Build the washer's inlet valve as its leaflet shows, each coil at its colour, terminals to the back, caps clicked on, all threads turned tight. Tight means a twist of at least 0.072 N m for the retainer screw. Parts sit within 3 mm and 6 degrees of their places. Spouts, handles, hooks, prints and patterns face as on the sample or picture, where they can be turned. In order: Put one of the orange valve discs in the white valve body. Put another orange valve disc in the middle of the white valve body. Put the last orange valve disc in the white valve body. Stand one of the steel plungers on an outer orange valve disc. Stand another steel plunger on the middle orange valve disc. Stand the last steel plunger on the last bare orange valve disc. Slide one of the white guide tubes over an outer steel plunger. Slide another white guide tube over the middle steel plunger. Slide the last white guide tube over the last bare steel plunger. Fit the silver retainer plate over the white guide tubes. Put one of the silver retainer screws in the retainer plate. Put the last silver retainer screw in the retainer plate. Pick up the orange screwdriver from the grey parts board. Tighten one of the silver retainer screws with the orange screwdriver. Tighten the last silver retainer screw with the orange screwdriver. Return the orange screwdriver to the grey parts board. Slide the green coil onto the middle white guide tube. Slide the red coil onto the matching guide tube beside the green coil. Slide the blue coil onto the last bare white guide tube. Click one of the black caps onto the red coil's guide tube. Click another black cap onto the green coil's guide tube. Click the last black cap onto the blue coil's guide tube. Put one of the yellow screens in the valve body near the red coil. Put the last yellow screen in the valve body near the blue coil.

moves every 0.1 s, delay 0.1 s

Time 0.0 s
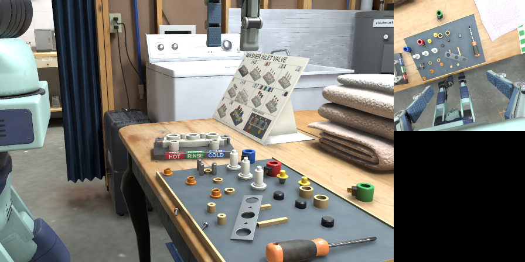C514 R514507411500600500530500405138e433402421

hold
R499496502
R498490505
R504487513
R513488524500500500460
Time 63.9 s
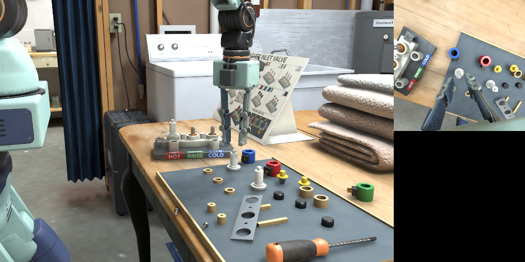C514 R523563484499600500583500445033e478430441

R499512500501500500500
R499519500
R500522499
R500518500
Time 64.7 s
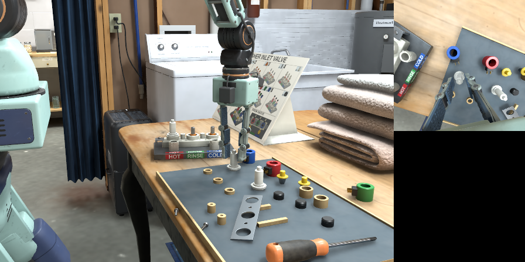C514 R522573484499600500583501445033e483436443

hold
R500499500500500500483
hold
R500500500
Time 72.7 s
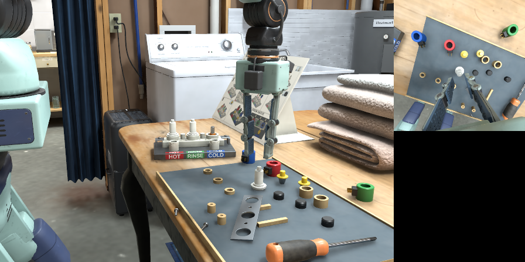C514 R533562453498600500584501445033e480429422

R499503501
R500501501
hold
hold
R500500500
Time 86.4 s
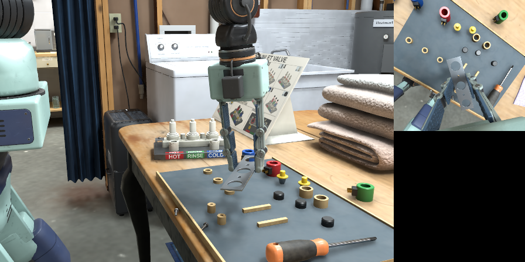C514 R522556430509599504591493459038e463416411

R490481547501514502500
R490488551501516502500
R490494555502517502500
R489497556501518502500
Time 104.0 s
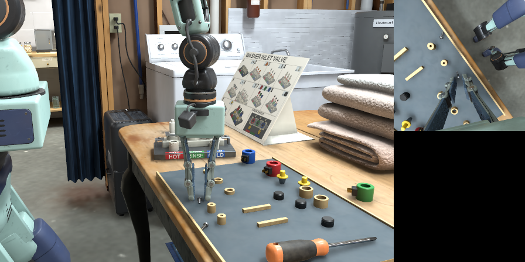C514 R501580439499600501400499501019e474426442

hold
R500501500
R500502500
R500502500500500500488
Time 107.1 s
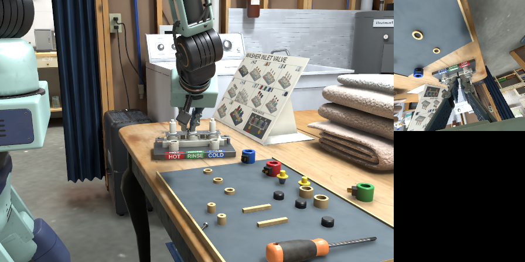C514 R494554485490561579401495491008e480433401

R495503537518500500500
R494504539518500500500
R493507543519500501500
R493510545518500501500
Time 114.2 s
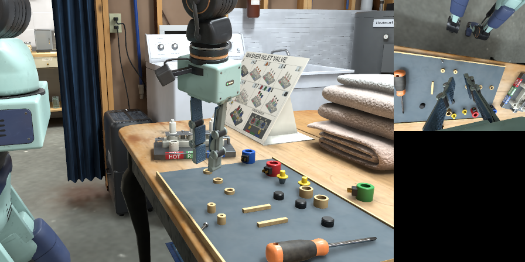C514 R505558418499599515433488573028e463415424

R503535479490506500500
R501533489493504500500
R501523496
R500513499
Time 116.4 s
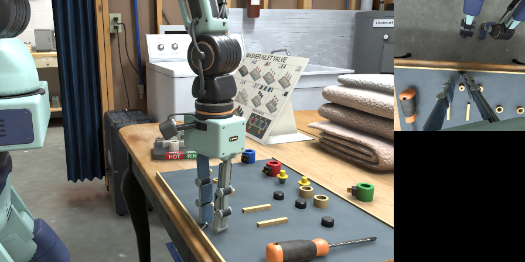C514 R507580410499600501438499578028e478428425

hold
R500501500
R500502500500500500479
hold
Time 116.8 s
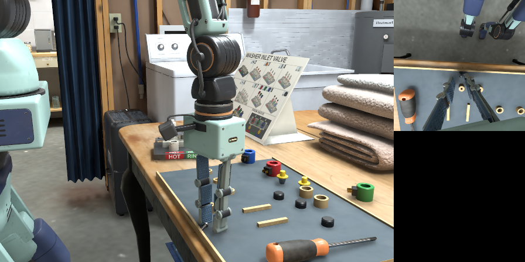C514 R507580410500600500438499578026e479428425

hold
R500501500500500500500
hold
hold
R501500500500500500497
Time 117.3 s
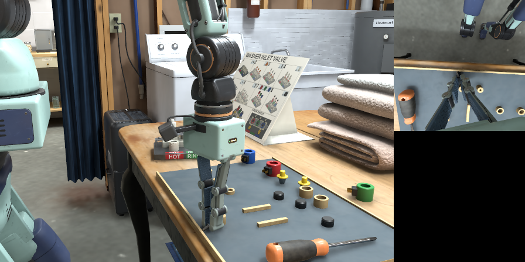C514 R507581410499600500438499578008e479428425

hold
R500500500
hold
hold
hold
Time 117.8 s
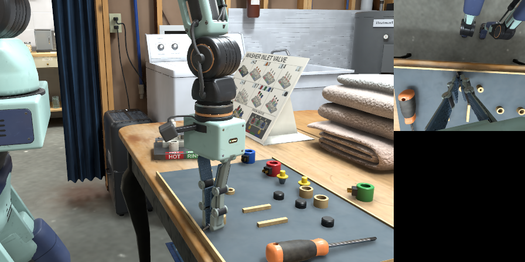C514 R507581410499600500438499578008e479428425

hold
R500492500
R500481502502499500500
R499468507505496500500e477478493
R499459512508494501500
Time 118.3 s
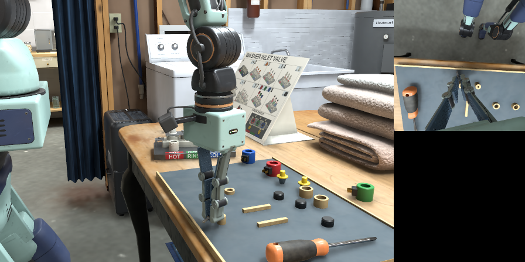C514 R507573411499600504436497577008e473423424

R500459521511492501500
R500464531513491501500
R500474538514490500500
R500481542515490499500
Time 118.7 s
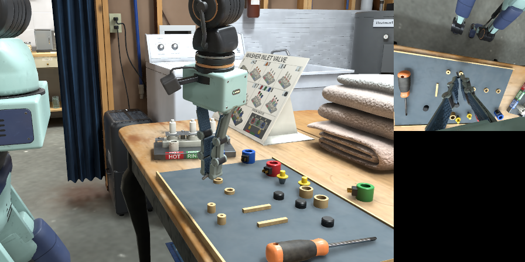C514 R507557424497598521426484566008e462414420

R500487543516490499500
R500492542517489498500
R500496541517489497500
R500499540517490497500
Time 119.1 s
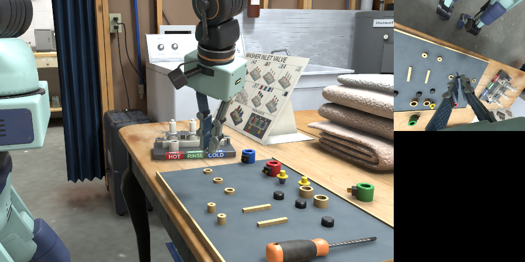C514 R506553442495590543417472548008e463415416

R500500540517491496500
R500501538516491496500
R499500538517491495500
R500501537517492494500
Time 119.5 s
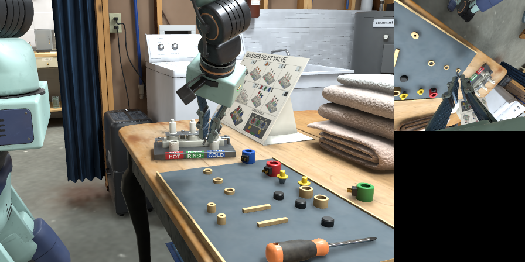C514 R506553459492578562409468528008e469421410

R500501537517492494500e518522478
R500501537516493494500e519524479
R499501538516494493500
R499501540517494492500
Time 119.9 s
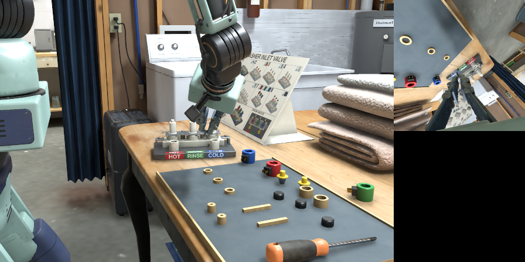C514 R505553476491561579404472510008e478431401

R500501539517494492500
R499502542517494492500
R499503545516495492500
R499504547516496492500
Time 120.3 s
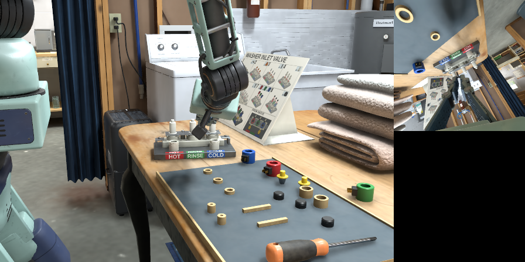C514 R505553494489541590402483496008e488447396

R499506550516497492500
R499509550515497492500
R498514545512498493500
R498518536509499495500
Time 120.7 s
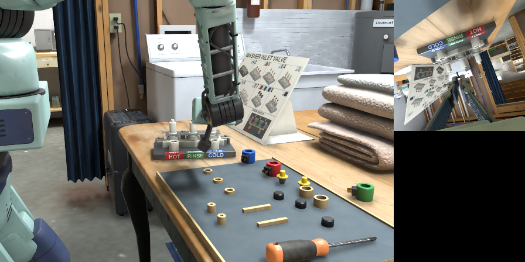C514 R505557515488521597401496489008e497469398

R499517521505500497500
R500513508
R500508501
hold
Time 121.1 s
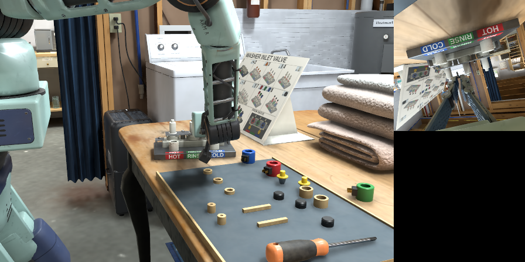C514 R505562520489517598401499489008e500479400

R499502500
hold
R500501499
hold
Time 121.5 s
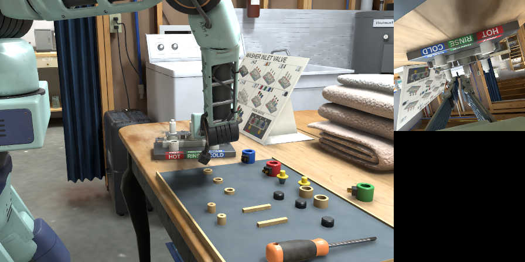C514 R505563520489517598401499489008e500479400

hold
hold
R500500502
R500501504
R500502505501500500500
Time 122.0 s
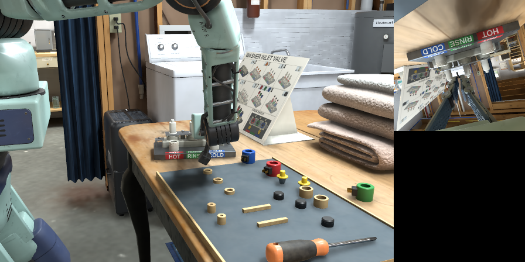C514 R505563521489517598401499489008e500480401

R500503505
R500503505501500499500
R500502506
R499502506
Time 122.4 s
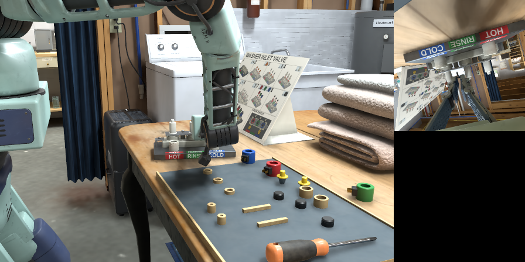C514 R505564523489516598401500489008e501482402

R499501505
R500501505
R500501505
R499501505
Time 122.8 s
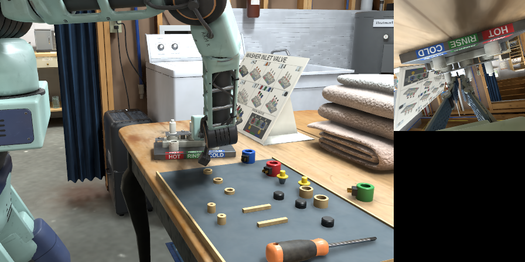C514 R504565525489516598401500489008e501483403

R499501505
hold
R500501501
R500502500
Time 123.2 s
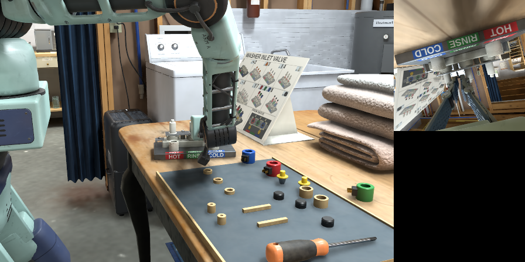C514 R504565527489516598401500489008e501484404

R500502500
R500502500
R500502500
R500503500
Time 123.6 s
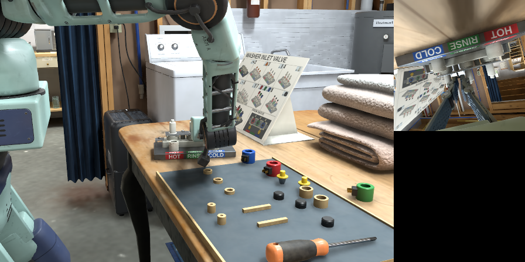C514 R504566527489516598401500489008e501485404

R500503500
R500503500
R500504500
R501504500
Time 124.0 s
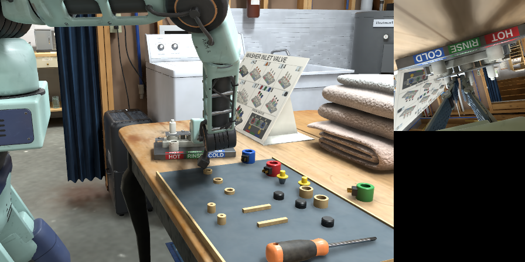C514 R504567527489516598401500489008e501486405

hold
hold
R500500500500500500505
R500499499500500500504
R501498493
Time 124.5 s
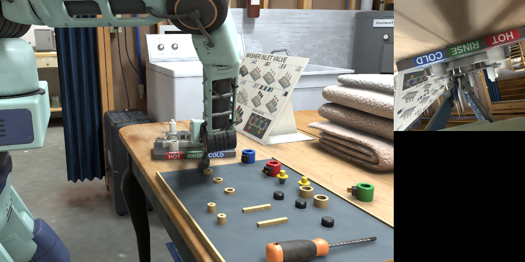C514 R504568527489516598401500489011e501486405

R501496485
R501490482
R502483483499501500500
R504481478498502500500
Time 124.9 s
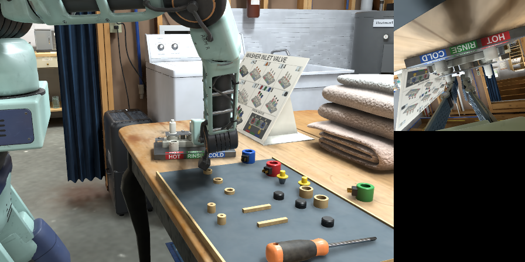C514 R505565521489516598401500489012e500481400

R506484469496504501534
R508488457494507501500
R509492451493509501500
R510494447493511501500
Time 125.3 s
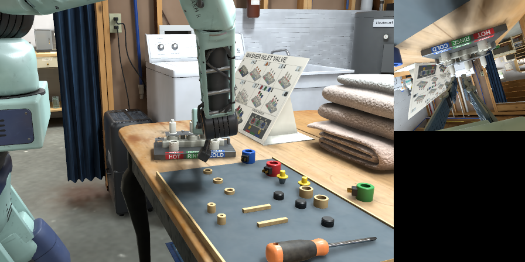C514 R508558505498524597400499498027e493467388

R510497448492513502500e474474468
R510498446492515501500e470476466
R509498447493515501500e469478469
R509499447494516500500e469482471
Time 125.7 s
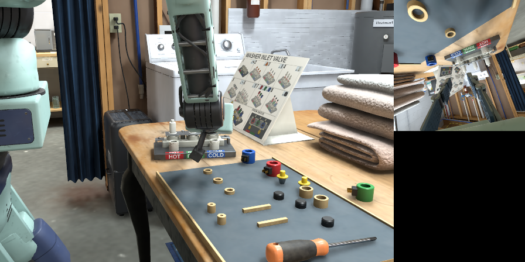C514 R512557482517535592402498519046e480456374

R509499448495518500500
R509500450496518499500
R509500451498518498500
R509500451499519497500
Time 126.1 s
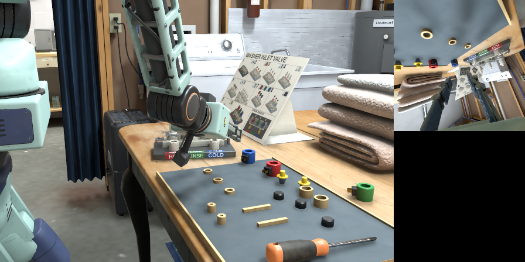C514 R516556460540541582410501544046e467450362

R509500451500519497500
R509501452501518496500
R509501451503518495500e476512477
R509501450504518494500e474518475
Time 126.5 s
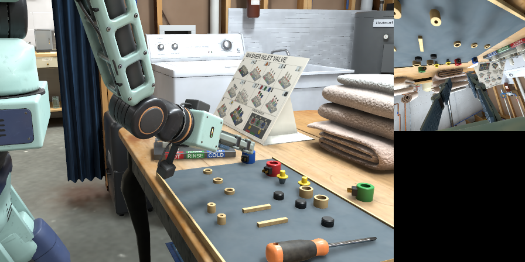C514 R521556435567536565429505570046e457452353

R509501450505517493500e476521477
R511502448506516493500e476524478
R511503447506515493500e476526479
R511503449507514492500
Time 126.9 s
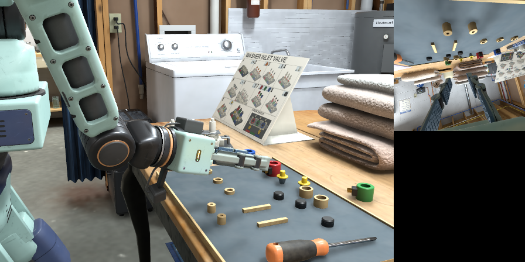C514 R525557415582525552446504584046e446462343

R511505449507512492500
R511509448506510492500
R510513450506509493500
R508520460505507494500
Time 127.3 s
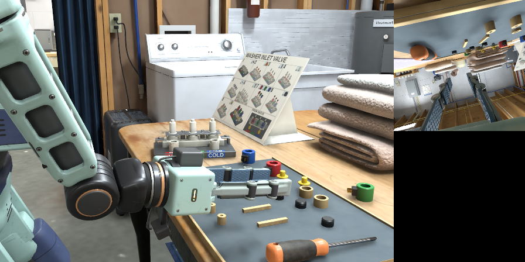C514 R530560393592511539461501592046e439474338

R506524473503505495500
R504521487502503498500
R501514496
R500507500
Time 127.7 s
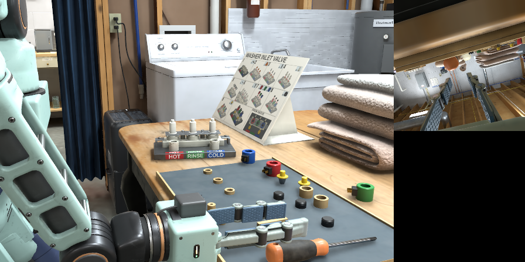C514 R533569383594504534466498594046e439486336

R500503500
hold
R500501500
hold
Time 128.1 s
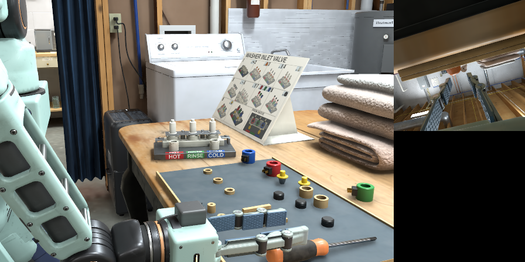C514 R532571383594504533467498594046e439487336

hold
hold
R501505500
R501511500499500499500
R501518499
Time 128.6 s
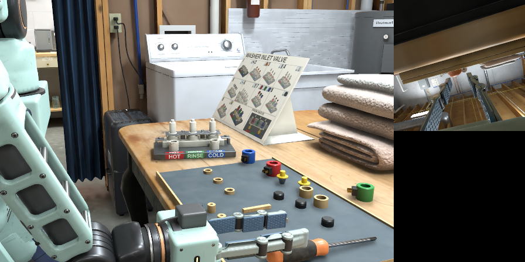C514 R533573383594504533467499594046e440489336

R500522499
R500518499500500499500
R500511500
R500505500
